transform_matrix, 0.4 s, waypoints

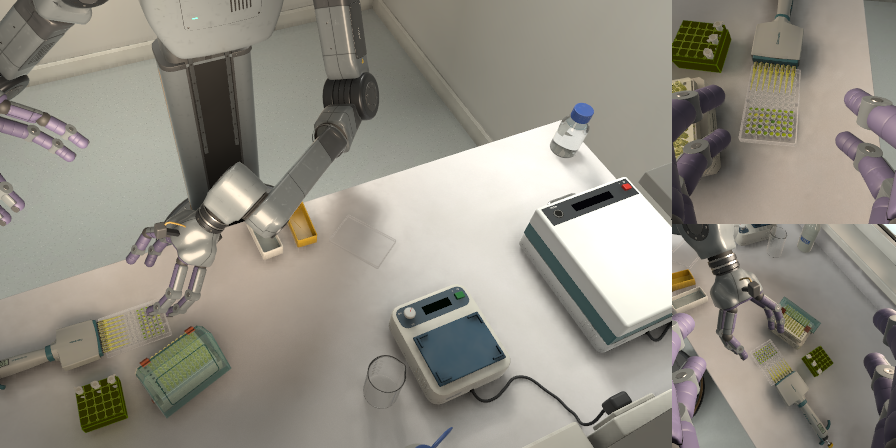R 420 -387 386, 60 50 -63, 77 -58 27, 151, tips 22 -87 176, 22 87 176, -22 87 176, -22 -87 176. L 498 -289 107, 5 -71 -70, -100 -7 0, 103, tips 22 61 176, 22 -61 176, -22 -61 176, -22 61 176. Camera 1127 -255 1123, -50 28 -82, 41 91 6
right matrix: 0.230 0.767 0.599 0.420 0.644 -0.581 0.498 -0.387 0.730 0.271 -0.628 0.386; gripper: 0.151; thumb: 0.022 -0.087 0.176; index: 0.022 0.087 0.176; middle: -0.022 0.087 0.176; ring: -0.022 -0.087 0.176
left matrix: 0.049 -0.998 0.050 0.498 -0.696 -0.069 -0.715 -0.289 0.716 0.000 -0.698 0.107; gripper: 0.103; thumb: 0.022 0.061 0.176; index: 0.022 -0.061 0.176; middle: -0.022 -0.061 0.176; ring: -0.022 0.061 0.176

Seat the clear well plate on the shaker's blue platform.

right matrix: 0.230 0.767 0.599 0.420 0.643 -0.581 0.498 -0.387 0.730 0.271 -0.627 0.386
left matrix: -0.004 -1.000 -0.005 0.520 -0.715 0.007 -0.699 -0.365 0.699 0.001 -0.715 0.061; thumb: 0.022 0.061 0.177
